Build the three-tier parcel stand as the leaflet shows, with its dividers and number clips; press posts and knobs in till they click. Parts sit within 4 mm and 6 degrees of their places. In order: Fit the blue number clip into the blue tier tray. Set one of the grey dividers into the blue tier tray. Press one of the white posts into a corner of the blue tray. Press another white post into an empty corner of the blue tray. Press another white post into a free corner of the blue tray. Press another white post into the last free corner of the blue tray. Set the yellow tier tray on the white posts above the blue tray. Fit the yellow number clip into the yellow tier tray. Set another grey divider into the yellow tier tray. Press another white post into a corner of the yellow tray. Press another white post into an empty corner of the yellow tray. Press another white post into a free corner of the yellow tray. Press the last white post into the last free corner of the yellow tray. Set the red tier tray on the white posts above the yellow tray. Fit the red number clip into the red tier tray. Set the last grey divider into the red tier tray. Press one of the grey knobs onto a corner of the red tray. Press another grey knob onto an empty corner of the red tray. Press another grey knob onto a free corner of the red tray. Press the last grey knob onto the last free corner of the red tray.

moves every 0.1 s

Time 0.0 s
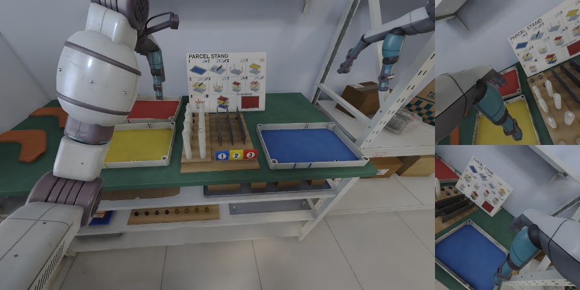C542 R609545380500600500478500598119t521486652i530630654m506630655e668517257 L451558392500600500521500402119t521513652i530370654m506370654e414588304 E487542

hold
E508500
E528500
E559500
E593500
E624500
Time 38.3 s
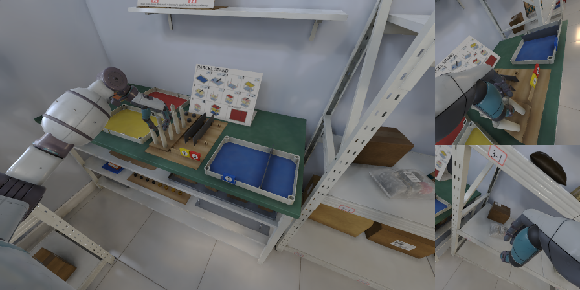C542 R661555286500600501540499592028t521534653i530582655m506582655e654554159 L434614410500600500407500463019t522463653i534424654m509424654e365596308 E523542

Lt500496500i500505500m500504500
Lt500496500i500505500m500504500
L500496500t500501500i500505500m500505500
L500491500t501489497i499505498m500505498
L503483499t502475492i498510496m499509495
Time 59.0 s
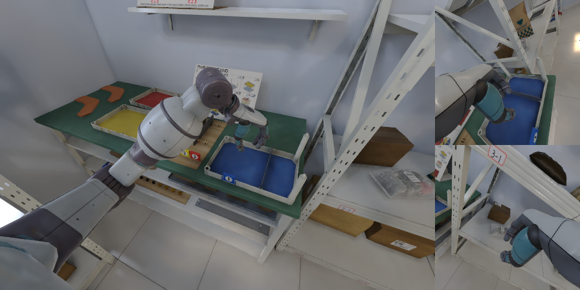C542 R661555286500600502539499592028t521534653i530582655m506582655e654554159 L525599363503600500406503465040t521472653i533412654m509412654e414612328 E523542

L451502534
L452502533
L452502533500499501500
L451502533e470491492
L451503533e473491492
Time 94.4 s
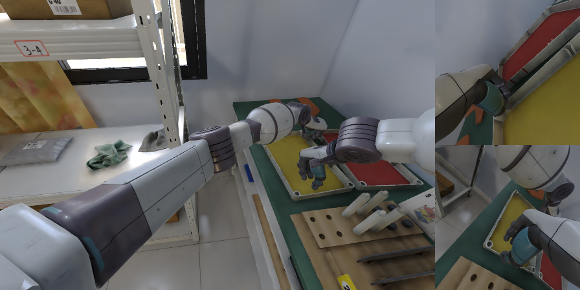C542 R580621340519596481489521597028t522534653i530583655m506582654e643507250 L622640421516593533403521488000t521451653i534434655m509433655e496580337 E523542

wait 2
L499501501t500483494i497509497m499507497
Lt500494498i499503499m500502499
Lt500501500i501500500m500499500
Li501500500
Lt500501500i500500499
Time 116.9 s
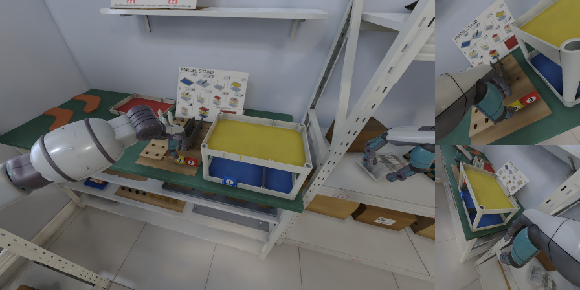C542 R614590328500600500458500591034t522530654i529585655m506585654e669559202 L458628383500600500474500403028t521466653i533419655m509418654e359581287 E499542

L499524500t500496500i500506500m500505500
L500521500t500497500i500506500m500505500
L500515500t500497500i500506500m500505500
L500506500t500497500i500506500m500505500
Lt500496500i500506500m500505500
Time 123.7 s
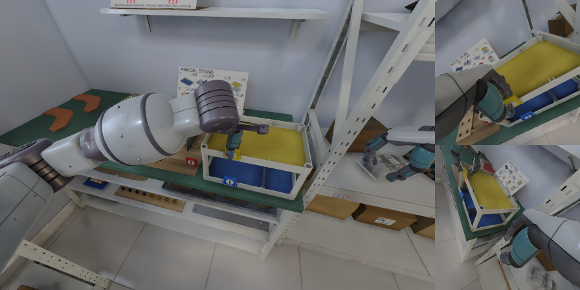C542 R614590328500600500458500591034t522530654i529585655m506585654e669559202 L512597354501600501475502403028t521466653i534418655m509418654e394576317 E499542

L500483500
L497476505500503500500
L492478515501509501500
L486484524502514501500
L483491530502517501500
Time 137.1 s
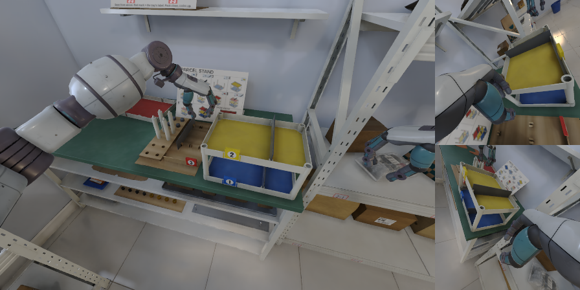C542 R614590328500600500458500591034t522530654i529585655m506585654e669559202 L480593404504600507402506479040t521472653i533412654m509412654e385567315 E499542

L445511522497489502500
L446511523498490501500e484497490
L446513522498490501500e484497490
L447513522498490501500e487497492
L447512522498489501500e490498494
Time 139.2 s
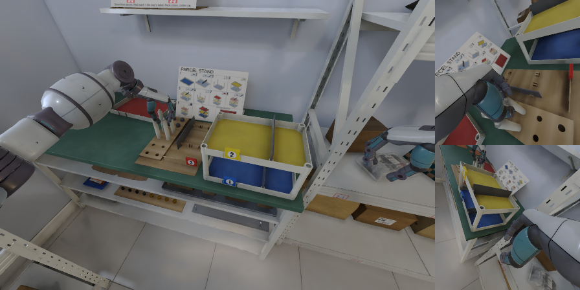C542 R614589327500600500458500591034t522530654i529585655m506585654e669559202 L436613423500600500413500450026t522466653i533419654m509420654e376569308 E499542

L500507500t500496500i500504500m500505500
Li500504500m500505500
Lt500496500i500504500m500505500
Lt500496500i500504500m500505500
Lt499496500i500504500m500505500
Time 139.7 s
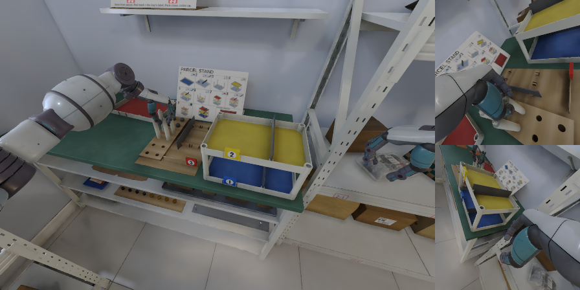C542 R614589328500600500458500591034t522530654i529585655m506585654e669559202 L436614423500600500413500450016t522462653i533424654m509426655e376570308 E499542

L499499500t499501500i500504500m500499500
L499496500i500505500e498494500
L500490500t500492498i500502499m499505498
L504480499t502478494i499506497m499511496
L510472497500501500500t503477493i498507497m499511496
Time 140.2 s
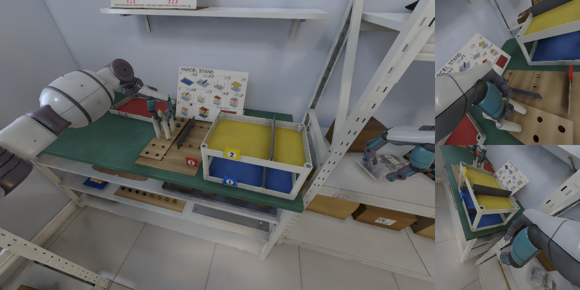C542 R614590328500600500458500591034t522530654i529585655m506585654e669559202 L437609423500600500413500450012t522460653i534427654m509428655e376568308 E499542

L524466495501502500500t503476492i498509497m499512495
L538464492501504500500t502476492i498511496m499513494
L548466489501505501500e510487511
L550464490501505501500e512485512
L550465489501505500500e514486513
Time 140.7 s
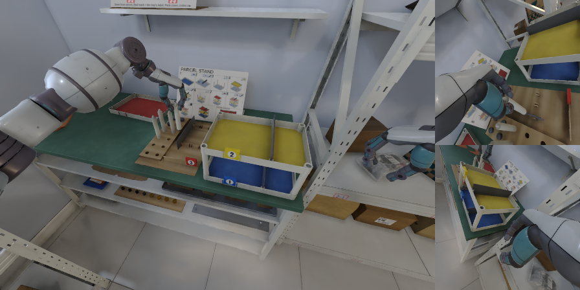C542 R614589327500600500458500591034t522530654i529585655m506585654e669559202 L456591419499600502410500456011t522459653i534427654m508428655e379562312 E499542

L548465489501505500500e516487513
L548466489501505500500e518487513
L549465489502505500500e520485515
L550466489502505500500e522485515
L549466489501505500500e524484515
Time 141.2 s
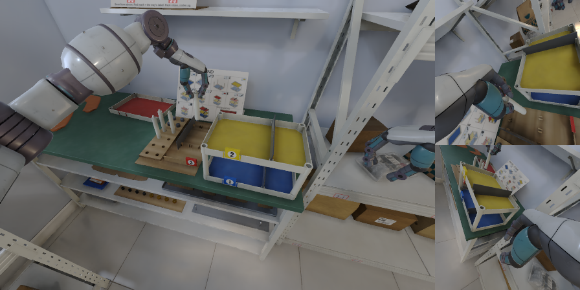C542 R614589328500600500458500591034t522530654i529585655m506585654e669559202 L481574413498600505407501464011t522459653i534427654m508428655e389554319 E499542

L549465489501505500500e527482516
L550467489501505500500e528482515
L553476488502506500500
L556485488502506500500
L558491488502506500500
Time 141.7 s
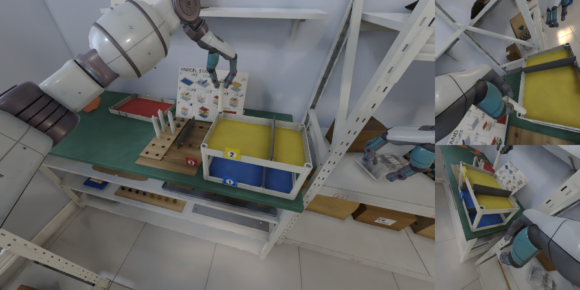C542 R614589328500600500458500591034t522530654i529585655m506585654e669559202 L504562408499600508404501473011t522459653i534427654m508428655e404548327 E499542

L559493488502506500500e536492513
L559494487502506500500e537492512
L559494486502506500500e538491511
L559493486502506500500t501477492
L559493487502506500500
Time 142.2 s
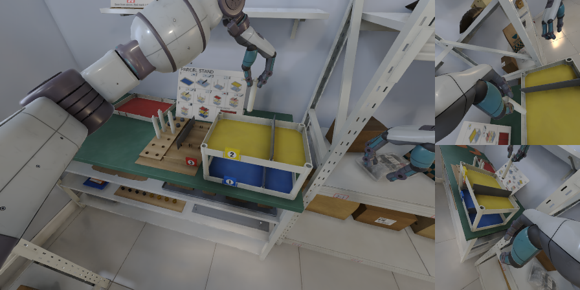C542 R614589328500600500458500591034t522530654i529585655m506585654e669559202 L537558400499599511401501484011t522459653i534427654m508428655e423543333 E499542

L559494487502506500500
L559495487503506500500e545490506
L559498487503505500500e545491504
L558504487503505500500t501476491i497512495m500514493e544494502
L556513487502506500500t502472490i497514495m499516493
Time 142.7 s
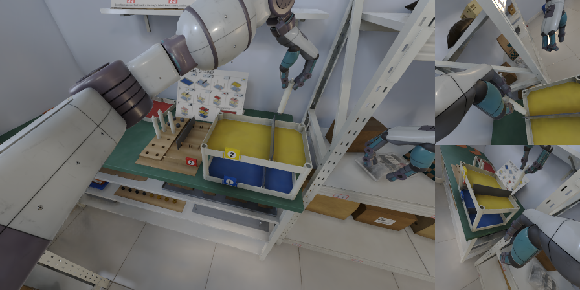C542 R614589328500600500458500591034t522530654i529585655m506585654e669559202 L566558394499599515400500494011t522459653i533427654m509428655e446540335 E499542

L554516489502506500500t502469488i497515495m499517492e541496499
L548517490502505500500t502467487i497516494m499518491e533486498
L540513491502504500500t502471489i498514495m499516492e524479497
L528509493t502467487i497516494m498517491e518479498
L517507496501502500500e511483498
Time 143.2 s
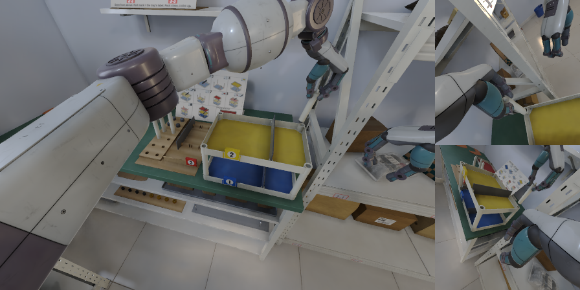C542 R613590328500600500458500591034t522530654i529585655m506585654e669559202 L585565389499599517400499501010t522459653i534428654m509428655e462533334 E499542

L508502499e505489499
L502500500
Lt501473490i498513495m499515493
Lt500478492i498511496m499513494
hold
Lt500477492
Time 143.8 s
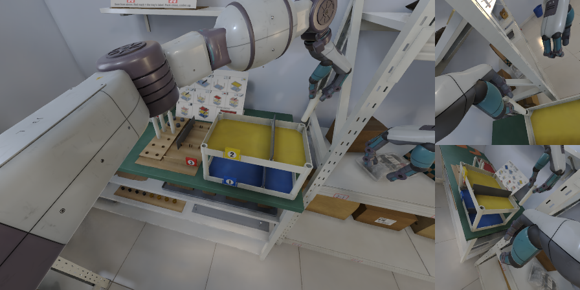C542 R614589327500600500458500591034t522530654i529585655m506585654e669559202 L588565389500598518400500502011t522459653i533427654m508428655e463530333 E499542

hold
hold
L500505500500500499500e496499500
L500509500501500498500e493499501
L500510500e494497501
L500508500e496496500
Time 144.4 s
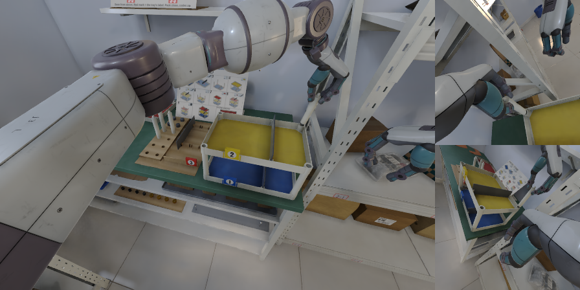C542 R614589327500600500458500591034t522530654i529585655m506585654e669559202 L588568389501598518400501502011t522459653i533427654m508428655e461530333 E499542

L501504497e498493500
L500503496499500500500e498493500
L500504504495500500500e507494499
L500503513491500500500
L500502512
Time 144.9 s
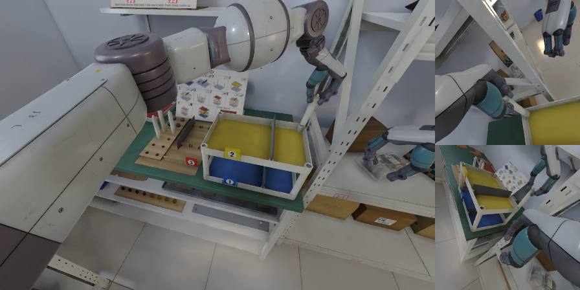C542 R614589327500600500458500591034t522530654i529585655m506585654e669559202 L588570391501599511400501502011t522459653i533427654m508428655e464527333 E499542

Lt500474490i498513495m500514493
Lt500471489i498514495m499516492
Lt499477492i498511496m499513494
L500499500t499478492
hold
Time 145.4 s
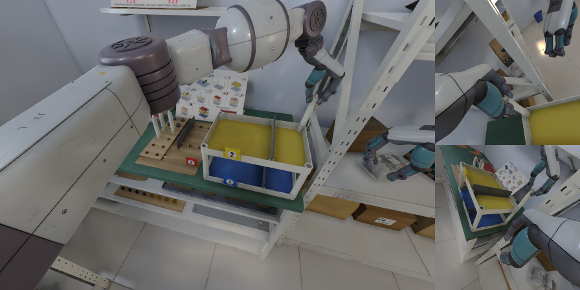C542 R614589327500600500458500591034t522530654i529585655m506585654e669559202 L588570391501599510400501502011t522459653i533427654m508428655e465528333 E499542

hold
L500501506495500500500
L500504511491500500500
L500510510492500500500
L501514505t500474490i498512495m500515492
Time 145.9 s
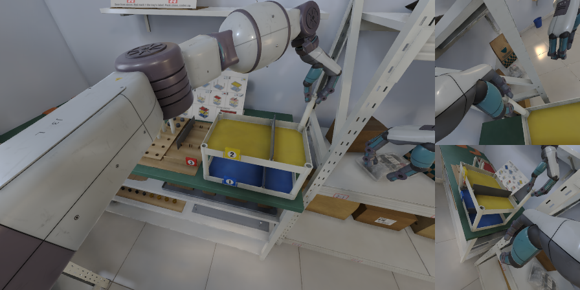C542 R614589328500600500458500591034t522530654i529585655m506585654e669559202 L588571394502600501400502501011t522459653i533428654m508429654e471531332 E499542

L500517501t501471489i498514495m500516492
L500519501500500501500t504466486i498514494
L500520502
hold
hold
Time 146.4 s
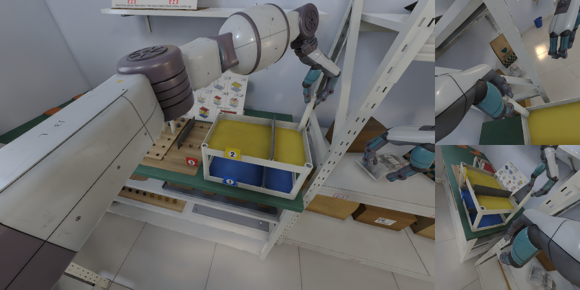C542 R614589328500600500458500591034t522530654i529585655m506585654e669559203 L588572395502600502400502501010t523459652i534428654m510428654e472532333 E499542

hold
hold
hold
hold
hold
L501510501t502475491i497511496m498513495
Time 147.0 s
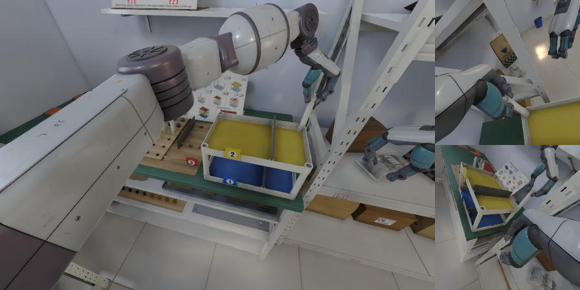C542 R614589328500600500458500591034t522530654i529585655m506585654e669559203 L588571395502600502400502501010t523458652i534428654m510428654e472532333 E499542

L501502501t500491498i499504499m499505499e502495499
L501501501t500501500i501500500m501500500
L501501501i500499500m501499500
L500500500
L500497500t500500499i499499500m500499500
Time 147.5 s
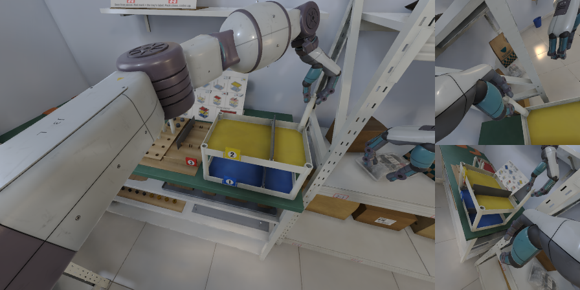C542 R614589328500600500458500591034t522530654i529585655m506585654e669559202 L588571394501600501400501501015t523461653i535426654m510426654e472530332 E499542

L500488500t500502500i500497500m500497500
L499478500t499506500i500493500m500490500
L491469501500499500500t499510500i500488500m500487500e494476499
L479470503500498500500t499509500i499489500m499489500e480471500
L461479507500496500500i499494500
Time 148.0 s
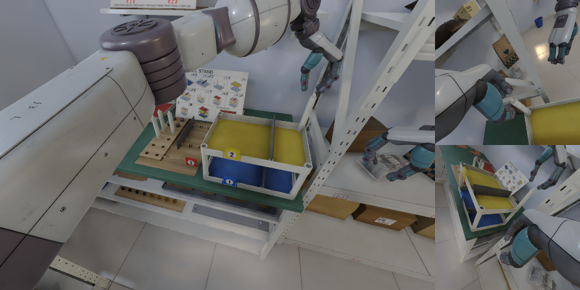C542 R613590328500600500458500591034t522530654i529585655m506585654e669559202 L583559395501600502400501500038t521471653i534413654m509413654e469522331 E499542

L448494510499495500500
L440509512499494500500
L441515513499495500500
L442518512499495500500
L443517510499495500500
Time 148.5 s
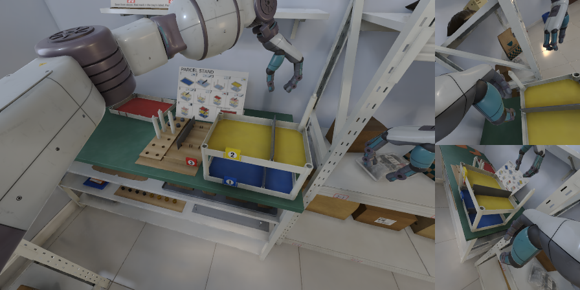C542 R614590328500600500458500591034t522530654i529585655m506585654e669559202 L554564401501600501400501490040t521472653i534412654m509412654e442525334 E499542

L443517510500495500500e449510497
L442517510500495500500e450507494
L442517511499494500500e454508493
L442517511499494500500e455510491
L442518511499495500500e458511490
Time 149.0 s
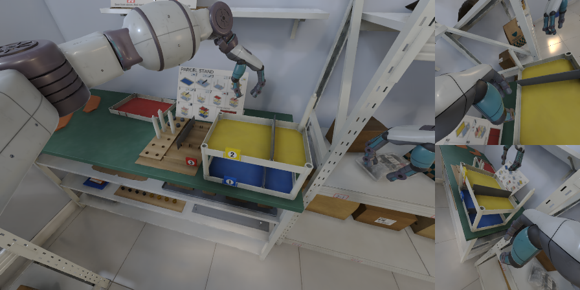C542 R614589327500600500458500591034t522530654i529585655m506585654e669559202 L525572406501600501402501481040t521472653i534412654m509412654e417529331 E499542

L442518511500495501500e460511489
L443517511500495500500e462510488
L443518511499495500500e464510487
L442517511499495500500e466510486
L442517511500494501500e468510486
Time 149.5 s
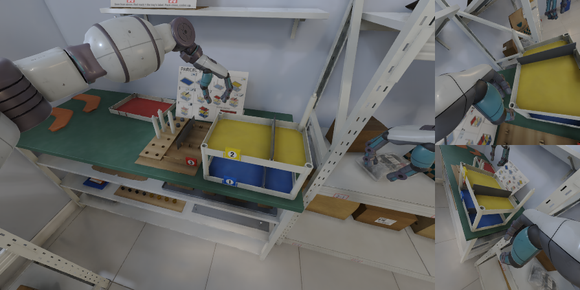C542 R614589328500600500458500591034t522530654i529585655m506585654e669559202 L496581412501600500404501472040t521472653i534412654m509412654e397535325 E499542

L442517511500494501500e469509485
L442519511499495500500e471510484
L442518511499495500500e473510484
L443515511500495500500e475508485
L443518510500494501500e477509486
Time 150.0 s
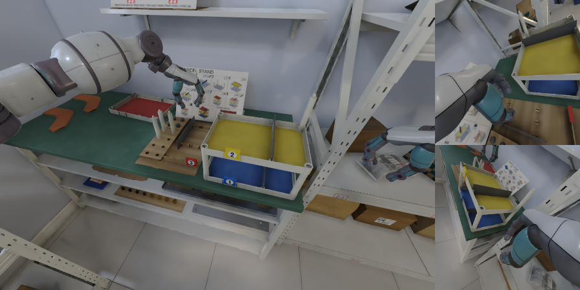C542 R614590328500600500458500591034t522530654i529585655m506585654e669559202 L468590418501600500407501463040t521472653i534412654m509412654e383540317 E499542

L443518511500494501500e479509486
L443516511500494500500e481508487
L442517511500495500500e484508489
L442517511500495500500e486507490
L445517510500495501500
